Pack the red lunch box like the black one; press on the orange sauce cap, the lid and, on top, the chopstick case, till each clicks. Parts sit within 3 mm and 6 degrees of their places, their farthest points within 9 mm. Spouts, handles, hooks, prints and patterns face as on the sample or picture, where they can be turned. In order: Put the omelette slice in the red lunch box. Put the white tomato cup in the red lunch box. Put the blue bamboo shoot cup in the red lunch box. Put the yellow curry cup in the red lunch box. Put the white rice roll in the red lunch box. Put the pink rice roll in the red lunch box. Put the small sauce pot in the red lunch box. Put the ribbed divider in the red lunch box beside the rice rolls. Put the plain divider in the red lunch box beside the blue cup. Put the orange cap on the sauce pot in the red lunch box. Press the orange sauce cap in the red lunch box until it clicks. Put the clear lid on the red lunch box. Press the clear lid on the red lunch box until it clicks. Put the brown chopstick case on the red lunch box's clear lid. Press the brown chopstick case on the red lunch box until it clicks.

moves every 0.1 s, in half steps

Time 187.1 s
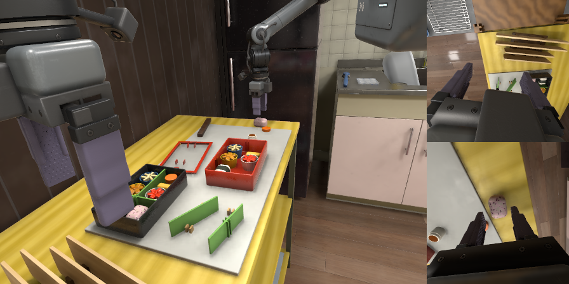C524 R540590515500600500555500584049e600479526 L465532302500600500422500563094e520447257

R502546499
R500540500
R500528500
R500516500
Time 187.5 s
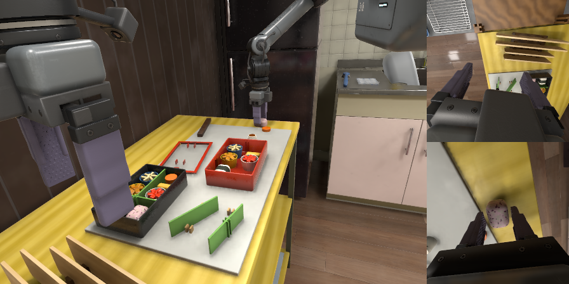C524 R540598515500600500555500584049e595481526 L465532302500600500422500563094e520447257

hold
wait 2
R500500500500500500486
hold
hold
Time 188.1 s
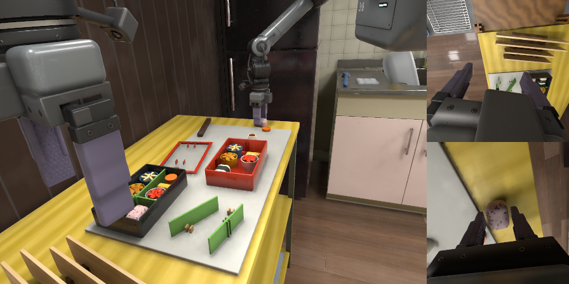C524 R540599515500600500555500583048e595481526 L465532302500600500422500563094e520447257

hold
hold
hold
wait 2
R500488500
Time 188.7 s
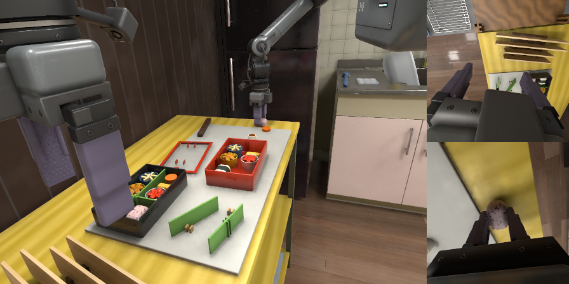C524 R540599515500600500555500583035e595481526 L465532302500600500422500563094e520447257

R500474500
R500460500
R500452500
R500452500
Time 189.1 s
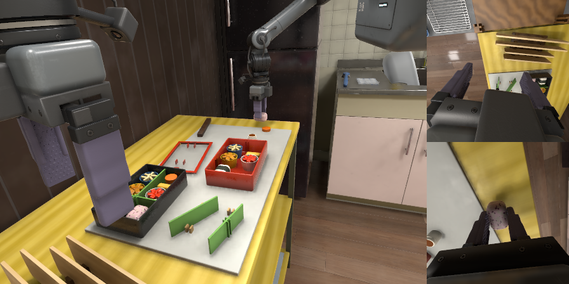C524 R540591515500600500555500583035e600480526 L465532302500600500422500563094e520447257

R499456498
R497458488500502500500
R492460470500506500500
R483468443500514500500
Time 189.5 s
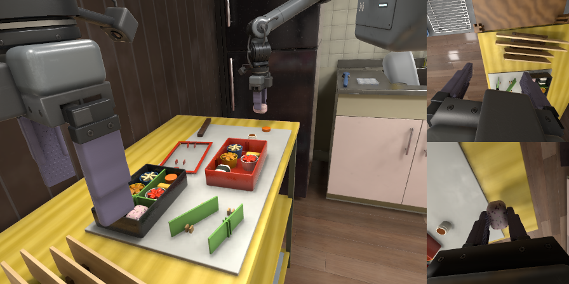C524 R540582512500600500557500582035e603478526 L465532302500600500422500563094e520447257

R476480419500524500500
R473492405499530498500
R472500400499534498500
R471502399500536500500
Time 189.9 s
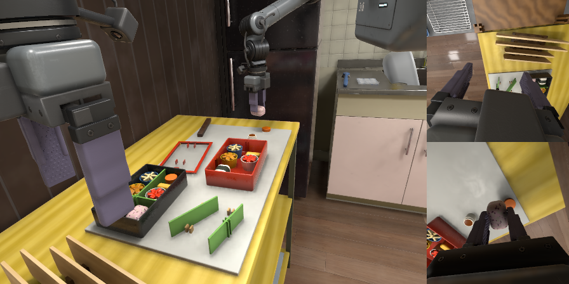C524 R534579492500600500573500568035e590478526 L465532302500600500422500563094e520447257

R473504398500540500500
R471504399498542501500
R471502399498542501500e400506470
R472502400500544500500e396506464
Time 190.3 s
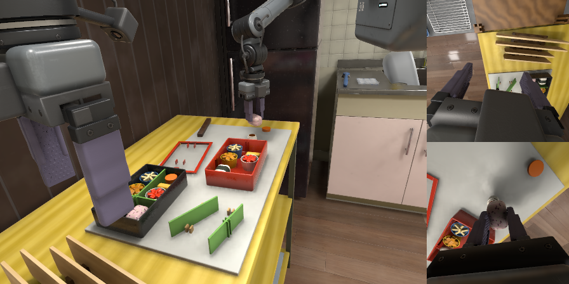C524 R528580470500600500590500543035e569480521 L465532302500600500422500563094e520446257

R471502399500546500500e395510455
R473504398499544498500
R471502399500544500500
R471502399500544500500e404504431
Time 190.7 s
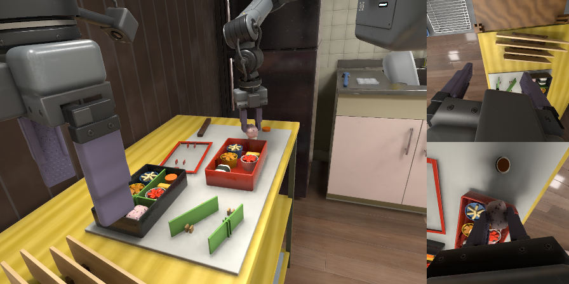C524 R522581447500600501599500511035e547483510 L465532302500600500422500563094e520446257

R471502399498542501500e409492423
R469502400500538500500e417498417
R472504400500536500500e423496408
R476504407500532500500e436492414
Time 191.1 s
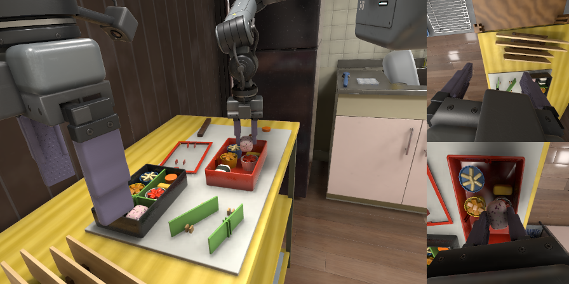C524 R515581425500600500598500482035e528482491 L464532302500600499422500563094e520446257

R478502418500526500500
R480500433498518501500
R485500451498512501500
R491500473500508500500
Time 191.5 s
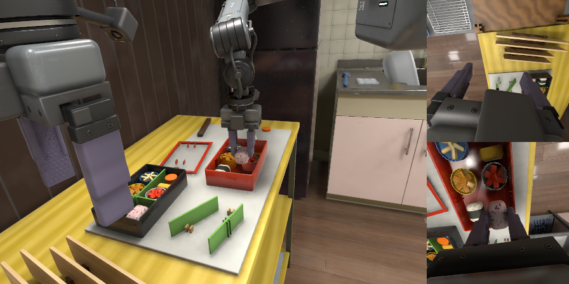C524 R511582410500600500594500467035e520484477 L465532302500600500422500563094e520446257

R496500486
hold
R500500500
hold
hold
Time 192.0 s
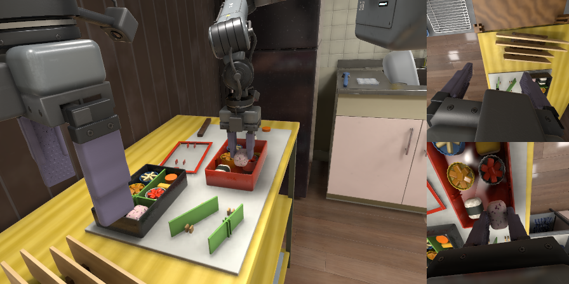C524 R511582408500600500594500466035e519484475 L465532302500600500422500563094e520446257

R500514500
R500532500500502500500
R500548500
R500554500
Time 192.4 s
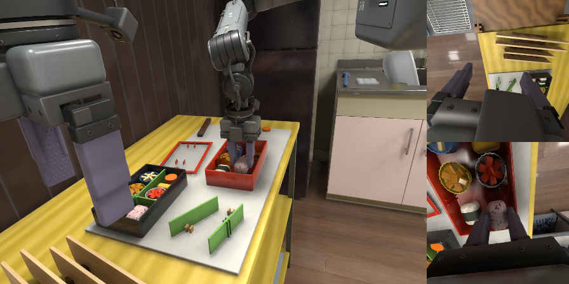C524 R510590408500600500594500465035e519488474 L465532302500600500422500563094e520446257

R500546500
R500532500e499514491
R500518500
R500508500
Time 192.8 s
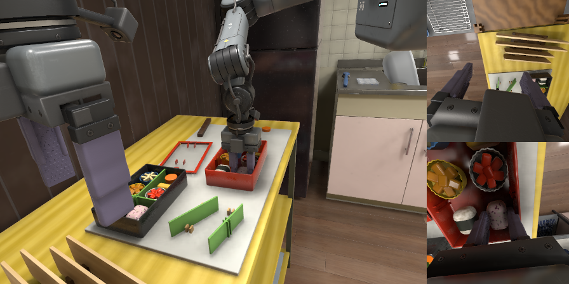C524 R511596408500600500594500465035e519493473 L465532302500600500422500563094e520446257

hold
hold
R500502500500500500506
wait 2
R500500500
hold
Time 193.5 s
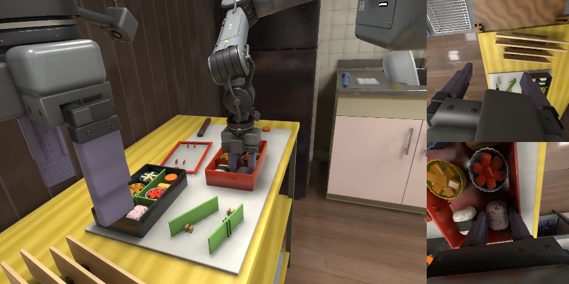C524 R511596408500600500594500465041e519493473 L465532302500600500422500563094e520446257

hold
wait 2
R500486500
R500470500
R498460501
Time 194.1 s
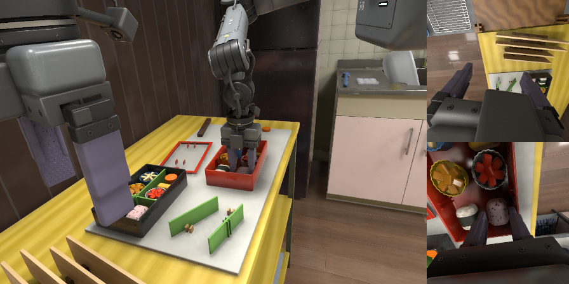C524 R511592408500600500594500465041e519491473 L465532302500600500422500563094e520446257

R502456503
R504456514
R507462533
R515476561
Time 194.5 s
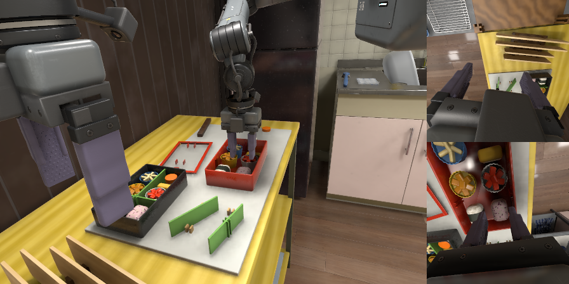C524 R511584412500600500594500465041e520485478 L465532302500600500422500563094e520446257

R521490585e540478574
R524500597
R523506600
R526508601
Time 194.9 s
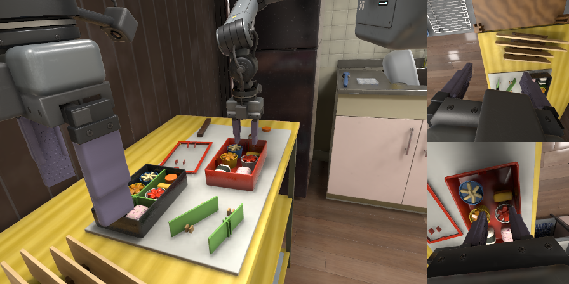C524 R516583432500600500594500465041e532482496 L465532302500600500422500563094e520446257

R526508601
R524508602e581486571
R524508602
R521508592
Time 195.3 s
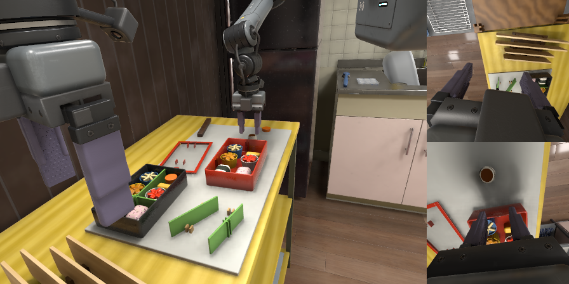C524 R522584454500600500594500465041e550480512 L465532302500600500422500563094e520446257

R520508583
R516506567
R512504549
R507502528
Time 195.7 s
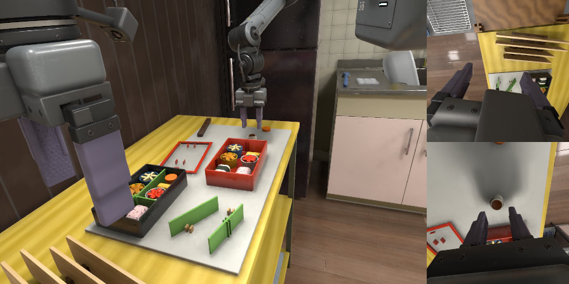C524 R526586470500600500594500465041e564480520 L465532302500600500422500563094e520446257

R504500514
hold
R498500501
hold
R500500500
R500504500
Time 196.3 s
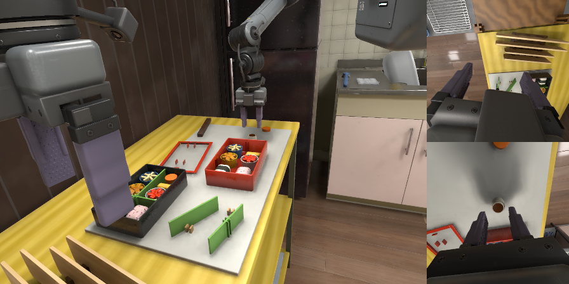C524 R526586471500600500594500465041e566479520 L465532302500600500422500563094e520446257

R500518500500498500500
R500532500
R500542500e484512493
R500544500
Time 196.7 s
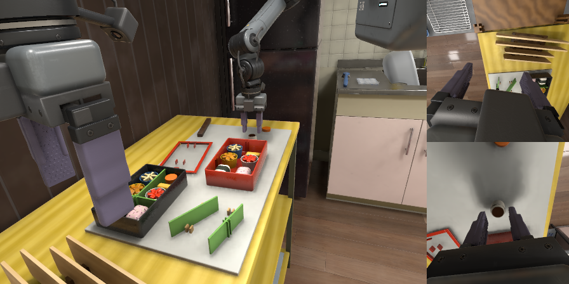C524 R526592471500600500594500466041e564482519 L465532302500600500422500563094e520446257

R498532501
R502518499
hold
R500502500
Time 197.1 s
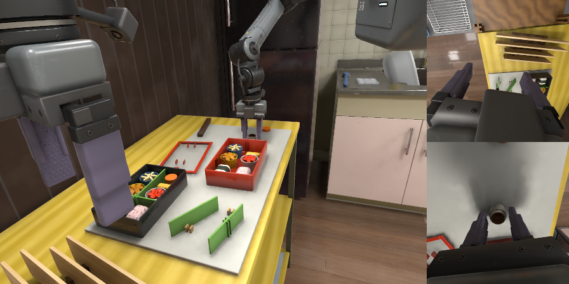C524 R526597471500600500594500466041e562484518 L465532302500600500422500563094e520446257

hold
hold
R500500500500500500497
R500500500500500500496
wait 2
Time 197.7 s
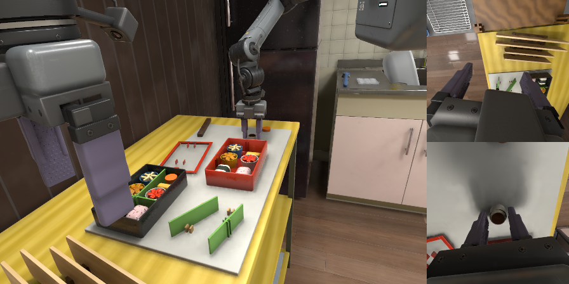C524 R526597471500600500594500466037e562484518 L465532302500600500422500563094e520446257

R500500500500500500497
hold
R500500500500500500497
hold
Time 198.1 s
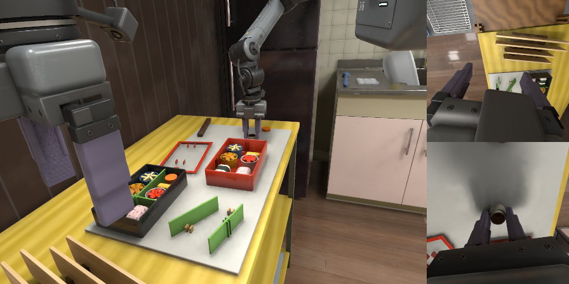C524 R526597471500600500594500466031e562484518 L465532302500600500422500563094e520446257

R500500500500500500497
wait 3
R500482500
R500464500
R500450500
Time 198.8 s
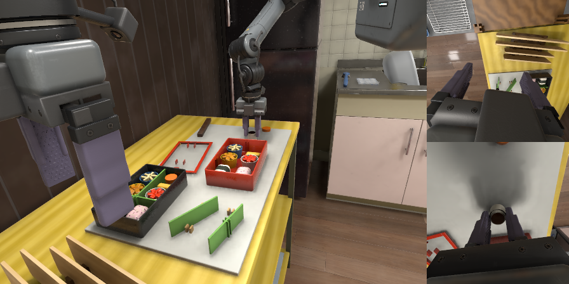C524 R526593471500600500594500466030e564482519 L465532302500600500422500563094e520446257

R499444498
R497448488
R497460471
R497474444
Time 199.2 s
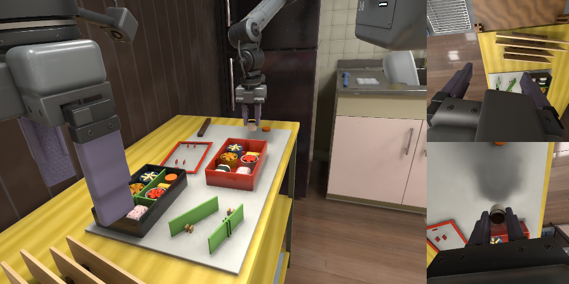C524 R525583469500600500594500466030e564478520 L465532302500600500422500563094e520446257

R495486420e430498467
R495498412e419502457
R495504420e426506455
R495506436
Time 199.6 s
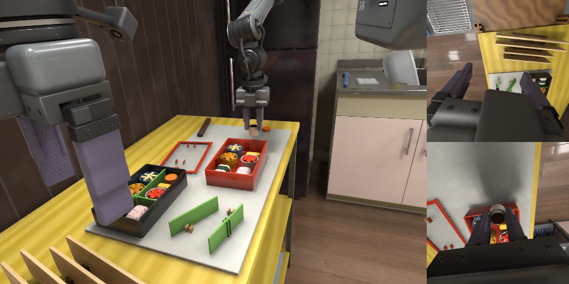C524 R524581450500600500594500466030e548478511 L464532302500600500422500563094e520446257

R498506453
R499502470
R499500487
hold
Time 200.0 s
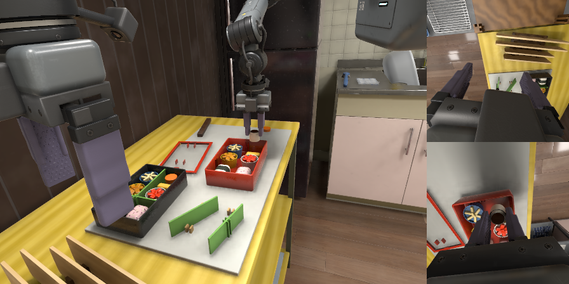C524 R524582443500600500594500466030e542480506 L465532302500600500422500563094e520446257

hold
R501516497500502500500
R502532496
R502548496
